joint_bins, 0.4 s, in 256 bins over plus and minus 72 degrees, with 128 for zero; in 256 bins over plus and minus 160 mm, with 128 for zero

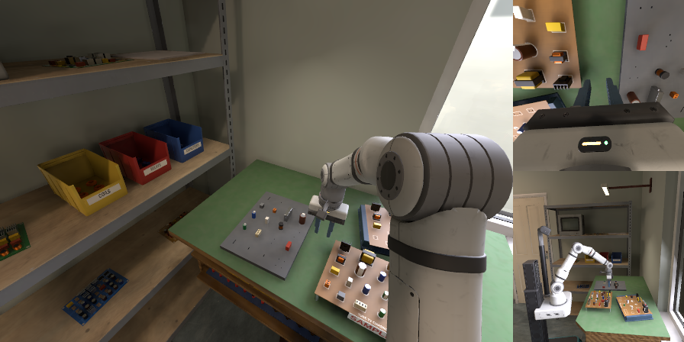R joints -13 26 103 0 51 23, 570 117 90, 0 0 -100, 17 99 0, 28. Torso joints 406. Base. Camera 9 177 659, 81 25 -54, 30 -96 0

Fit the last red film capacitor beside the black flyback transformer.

111 130 131 128 123 149 66 128 128 128 128
